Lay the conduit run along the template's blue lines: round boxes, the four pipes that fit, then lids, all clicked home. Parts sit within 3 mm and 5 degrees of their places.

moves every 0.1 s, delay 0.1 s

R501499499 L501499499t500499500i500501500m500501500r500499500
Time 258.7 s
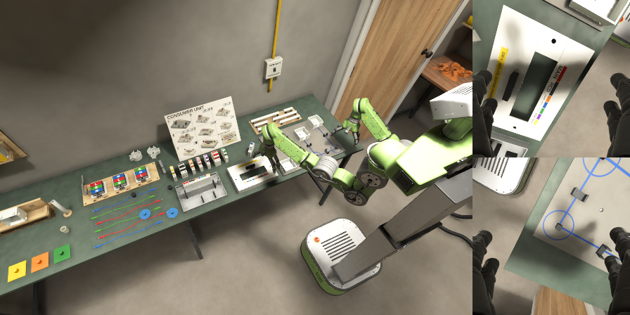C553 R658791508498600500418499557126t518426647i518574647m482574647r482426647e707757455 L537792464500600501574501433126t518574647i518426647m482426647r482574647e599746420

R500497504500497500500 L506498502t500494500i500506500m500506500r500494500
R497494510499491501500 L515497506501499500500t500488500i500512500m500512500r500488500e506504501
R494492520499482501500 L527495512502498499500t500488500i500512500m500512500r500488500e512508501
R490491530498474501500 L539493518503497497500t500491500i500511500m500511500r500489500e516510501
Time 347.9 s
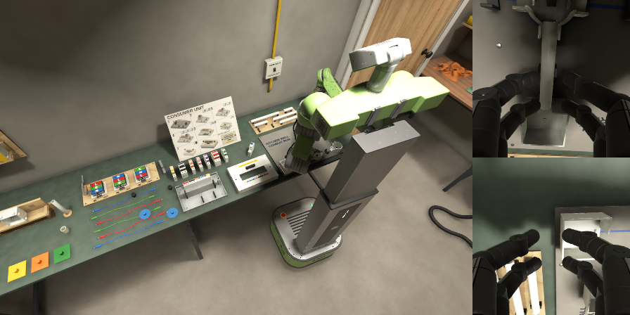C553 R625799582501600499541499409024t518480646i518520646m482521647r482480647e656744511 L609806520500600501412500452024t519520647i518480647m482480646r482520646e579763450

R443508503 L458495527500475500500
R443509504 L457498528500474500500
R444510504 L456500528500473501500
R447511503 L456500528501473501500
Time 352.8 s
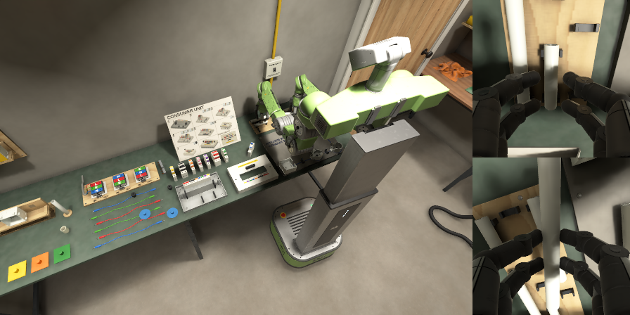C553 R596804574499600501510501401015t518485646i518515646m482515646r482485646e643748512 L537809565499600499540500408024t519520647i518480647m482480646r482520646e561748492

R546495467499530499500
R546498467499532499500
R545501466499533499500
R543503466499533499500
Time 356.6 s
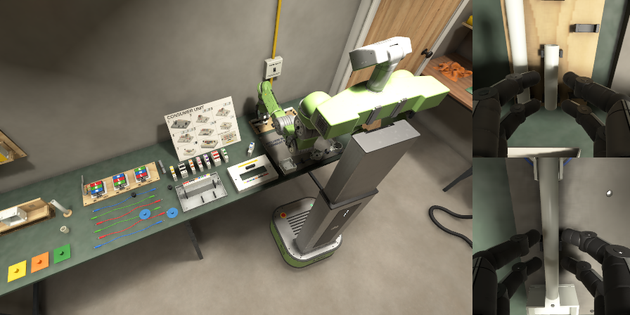C553 R643813539500600500409500459021t518482646i518519646m482518646r482482646e673761468 L537809566499600499540500408024t519520647i518480647m482480646r482520646e561748492

R501496499t500504500i500496500m500495500r500505500
Rt500504500m500495500r500505500
R500498499t500504500i500496500m500495500r500505500
R500499499t500504500i500496500m500495500r500505500
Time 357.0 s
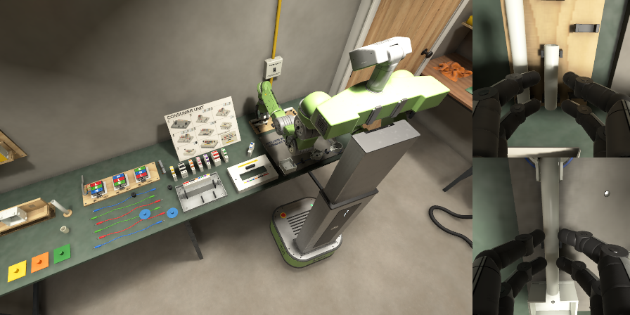C553 R643811539500600500409500459012t518487646i518515646m482513647r482487647e673760468 L537809566499600499540500408024t519520647i518480647m482480646r482520646e561748492

R500501499t500504500m500495500r500505500
Rt500504500i500496500m500495500r500505500
R500501499t500504500i500496500m500495500r500505500
R501503500t500504500r500504500
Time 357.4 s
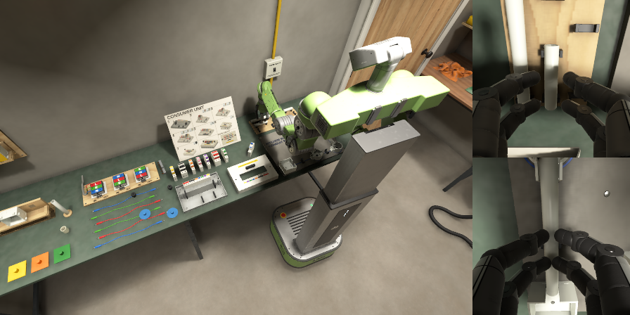C553 R643811539500600500409500459004t518491646i518511646m482507647r482493647e673760468 L537809566499600499540500408024t519520647i518480647m482480646r482520646e561748492

R501505500t500504501i500496501
R500506499t500503500i500496500
R500507499t500502500i500495500
R500509499t500503498i500496498m500494498r500507497
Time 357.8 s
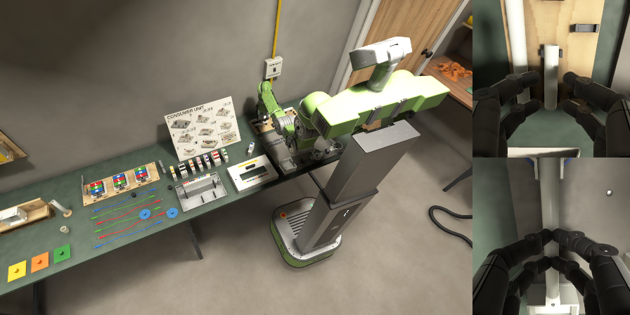C553 R643813539500600500409500459000t518495647i518508647m482506647r482493648e673761468 L537809565499600499540500408024t519520647i518480647m482480646r482520646e561748492

R501511499t500506497i500492496m500491496r500511495
R501513499t500507497m500490496r500512495
R501514499i500492496
hold
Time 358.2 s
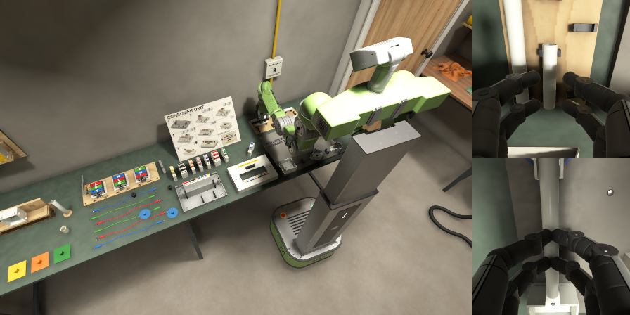C553 R643813539499600502409500459000t518495647i518508647m482506646r482492647e673761468 L537809565499600500540500408024t519520647i518480647m482480646r482520646e561748492

hold
R501511499
R501507499
R500503499t500501498i500497498m500496498r500506497
R500501499t500492500i500506500m500506500r500495499
Rt500485500i500512500m500514500r500488499
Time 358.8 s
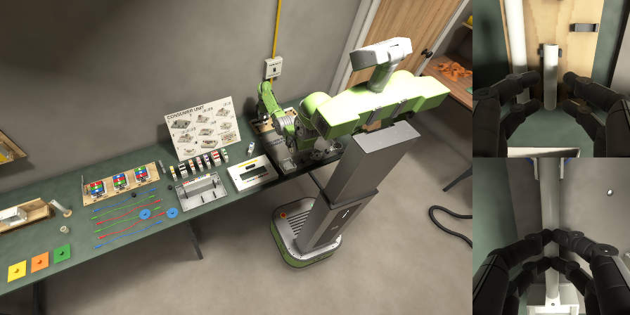C553 R643813539500600501409500459000t518495647i518507646m482506646r482492647e673761468 L537809565499600499540500408024t519520647i518480647m482480646r482520646e561748492

R500502499i500512501m500515501r500487500
R501503498t500491500m500512501
R501504498m500505501
R501506499i500502500m500501500
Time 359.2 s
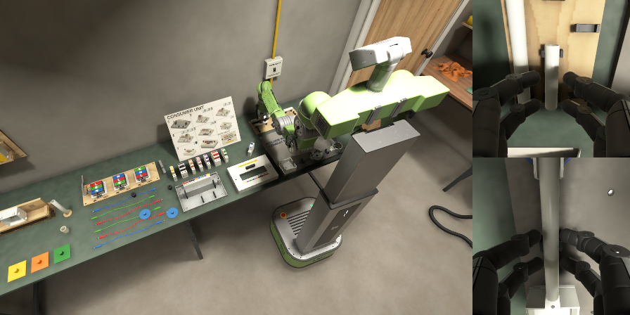C553 R643814539500600500409500459022t518481647i518518647m482519646r482481646e673762468 L537809566499600499540500408024t519520647i518480647m482480646r482520646e561748492

R500507499
R500506499
R500503499
hold
